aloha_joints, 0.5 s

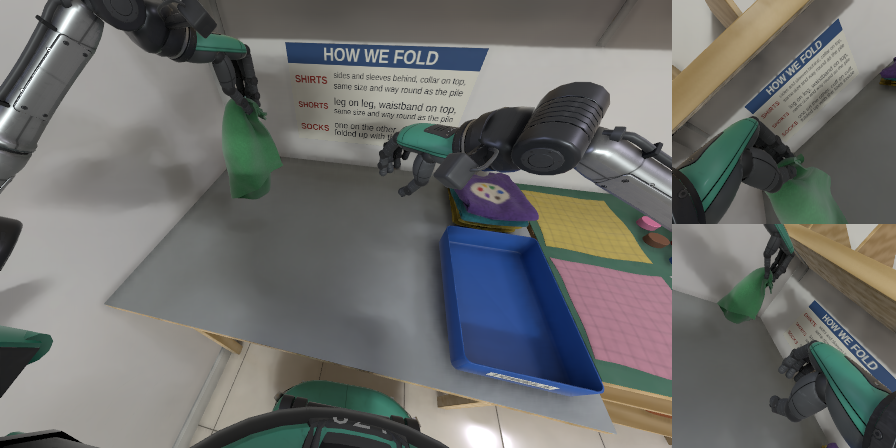R joints 66 52 -53 129 57 -61 30, 466 -40 280, 24 21 -95, 70 64 32, 36, tips 15 21 125, 21 72 126, 4 72 125, -13 73 121, -28 75 109. L joints 67 58 -33 107 65 -74 20, 570 252 362, 25 -8 -96, -92 28 -26, 4, tips 15 -30 125, 21 -50 126, 3 -49 126, -13 -47 122, -27 -49 109. Torso joints 264. Base. Head 9 43. Camera 126 13 534, 65 11 -75, 15 -99 -2
[1.164, 1.021, -0.581, 1.872, 1.138, -1.296, 0.341, 0.05, 0.015, -0.030, 0.125, 0.021, -0.050, 0.126, 0.003, -0.049, 0.126, -0.013, -0.047, 0.122, -0.027, -0.049, 0.109, 1.156, 0.911, -0.931, 2.248, 0.996, -1.065, 0.517, 0.37, 0.015, 0.021, 0.125, 0.021, 0.072, 0.126, 0.004, 0.072, 0.125, -0.013, 0.073, 0.121, -0.028, 0.075, 0.109, 0.264, 0.000, 0.000, 0.000, 0.151, 0.751]

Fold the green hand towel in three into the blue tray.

[1.080, 1.110, -0.491, 2.135, 1.117, -1.208, 0.502, 0.00, 0.019, -0.066, 0.109, 0.019, -0.031, 0.116, 0.005, -0.038, 0.120, -0.013, -0.047, 0.121, -0.028, -0.049, 0.109, 1.156, 0.911, -0.931, 2.248, 0.997, -1.066, 0.517, 0.37, 0.015, 0.022, 0.125, 0.021, 0.072, 0.126, 0.004, 0.072, 0.125, -0.013, 0.073, 0.122, -0.028, 0.075, 0.109, 0.264, 0.000, 0.000, 0.000, 0.149, 0.750]
